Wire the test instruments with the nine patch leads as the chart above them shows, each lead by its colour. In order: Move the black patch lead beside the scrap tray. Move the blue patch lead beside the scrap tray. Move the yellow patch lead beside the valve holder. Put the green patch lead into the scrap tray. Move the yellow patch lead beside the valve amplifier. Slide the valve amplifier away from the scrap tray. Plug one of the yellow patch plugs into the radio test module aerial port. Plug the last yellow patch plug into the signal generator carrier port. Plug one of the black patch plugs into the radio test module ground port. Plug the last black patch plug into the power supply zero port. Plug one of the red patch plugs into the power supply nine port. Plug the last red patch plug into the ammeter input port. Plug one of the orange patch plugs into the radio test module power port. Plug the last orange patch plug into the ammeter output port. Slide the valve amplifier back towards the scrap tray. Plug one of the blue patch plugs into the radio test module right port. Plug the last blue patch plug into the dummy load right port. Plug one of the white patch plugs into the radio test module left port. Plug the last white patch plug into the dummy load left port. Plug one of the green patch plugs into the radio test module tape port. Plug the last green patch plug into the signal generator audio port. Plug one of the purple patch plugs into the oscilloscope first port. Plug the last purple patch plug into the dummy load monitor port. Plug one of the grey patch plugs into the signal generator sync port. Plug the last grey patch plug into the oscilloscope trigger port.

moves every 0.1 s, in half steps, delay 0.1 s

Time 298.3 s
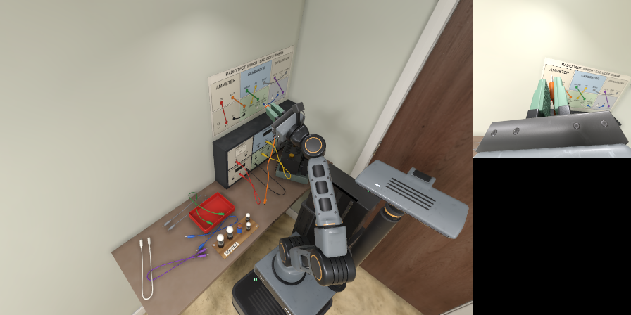C543 R530603424438476575576460551010e570667321

R501524504494500499500
R499554510489500495500
R501590516482502490500
R504616521480504487500
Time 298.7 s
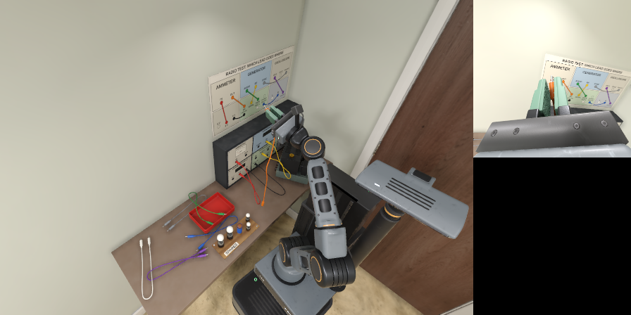C543 R530610425437481576575461553010e570669318

R507634529478504485500
R511640538477506484500
R519634550479510483500
R525632560482512480500
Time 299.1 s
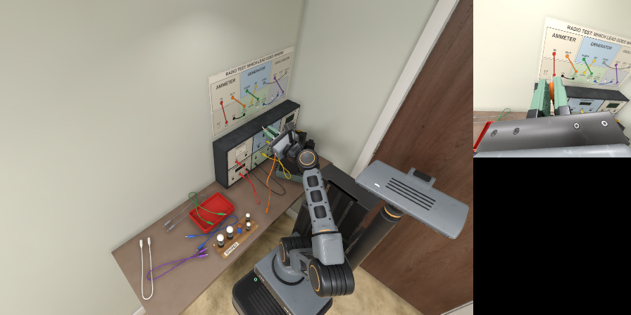C543 R532638432440500580574462556010e568671314

R531626568481512479500
R533622572481512479500
R535622575481512479500
R536622572482512480500
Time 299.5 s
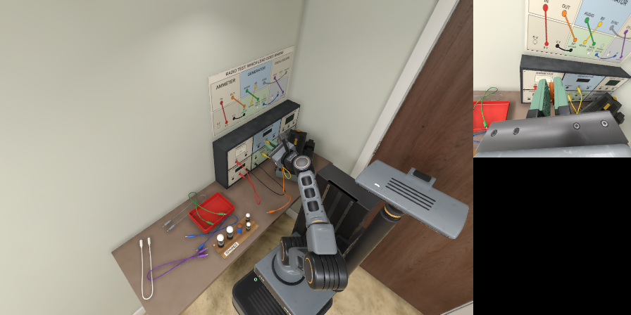C543 R539665446448519583572458555010e564666322

R532622570482512480500
R527624571481510482500
R520622573481508482500
R511620579480506484500
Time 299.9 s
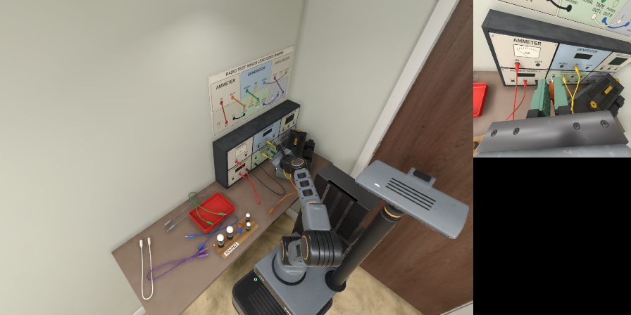C543 R544687459456534583571456555010e564661333

R494614585481502489500
R480608590482500490500
R470602592486500493500
R464598591488498496500
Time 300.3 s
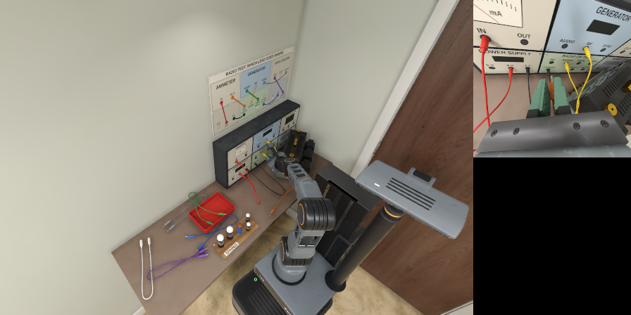C543 R543714479462551577567458561010e564655365

R471590591488498503500
R483578583489496512500
R494550559493496519500
R498522533497496521500
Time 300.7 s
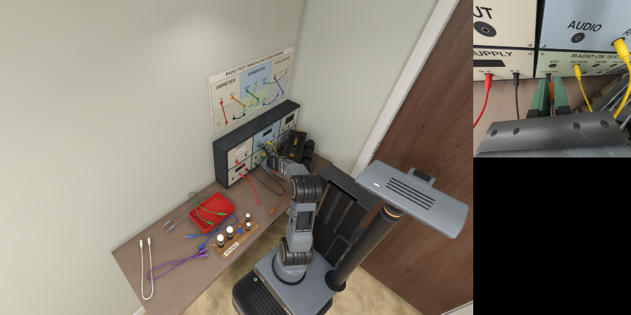C543 R539731494460556572567465565010e563659386

R499502513500496514500
hold
R500498500501500502500
hold
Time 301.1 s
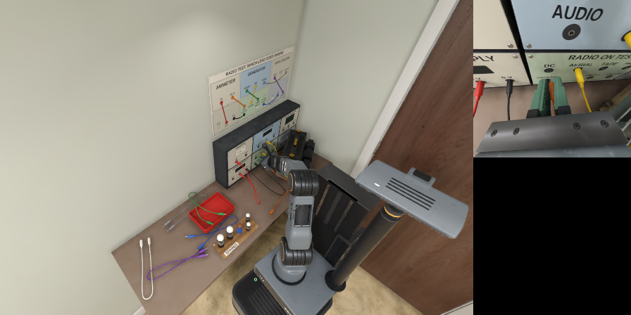C543 R539734499453553570569472567010e564661392

hold
R494500499
R492500498501500502500
R491500501
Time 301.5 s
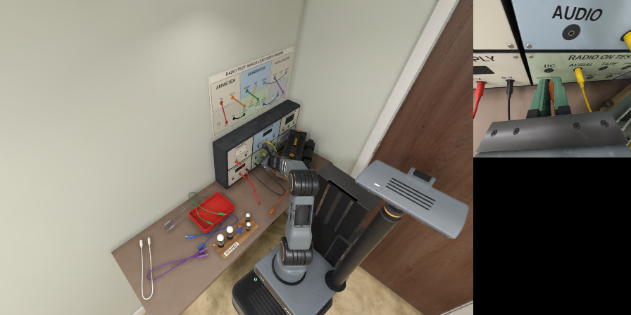C543 R538734499453553571569472567010e564661392

R492500506
R491500508
R491500508
R493500507
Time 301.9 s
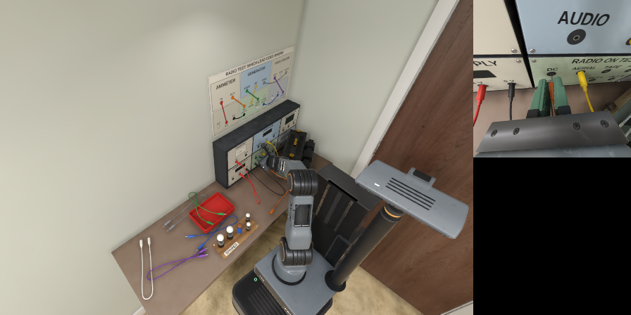C543 R536734500452552571569473567010e563662393

R493500507
hold
hold
hold
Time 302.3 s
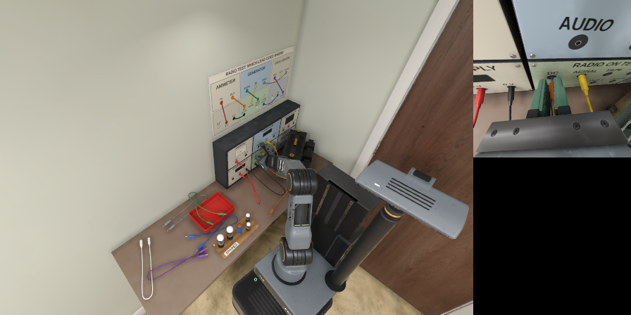C543 R535735501453553571569473567010e563662394

R492498506
R488498510
R486498514
R484498515
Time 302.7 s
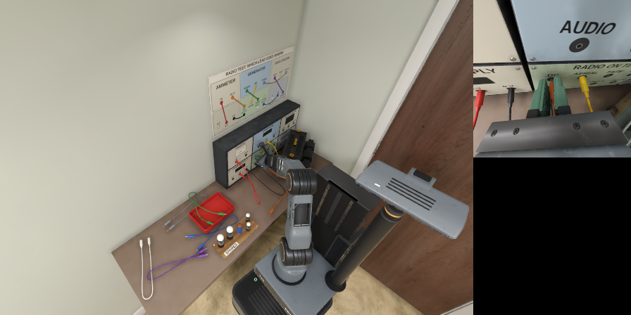C543 R534735502453553571569473567010e562662395

R482498519
R480498520
R482498517
hold
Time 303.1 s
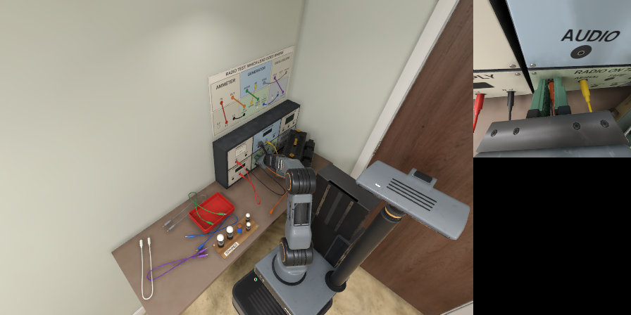C543 R534735502453553570569473567010e562663396

hold
R491498508
R499500503503498501514
R500500500
